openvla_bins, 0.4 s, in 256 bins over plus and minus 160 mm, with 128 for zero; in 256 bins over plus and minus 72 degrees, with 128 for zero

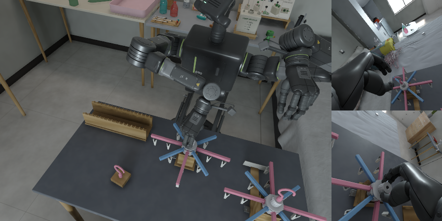R 105 124 862, -7 68 73, -59 57 -58, 23, tips 13 27 124, 24 63 126, 6 66 125, -10 43 56, -22 42 51. L 353 7 625, -12 88 45, -2 -46 89, 23, tips 15 -27 125, 24 -65 126, 7 -66 125, -10 -40 66, -22 -39 59. Base. Camera 861, 6 -68 -73

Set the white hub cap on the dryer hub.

127 129 128 123 180 184 21 129 128 128 127 127 128 128 128 128 128 128 128 128 128 128 128 128 128 128 128 128 63 128 128 128 128 128 128 128 128 128 128 128 128 128 128 128 128 128 128
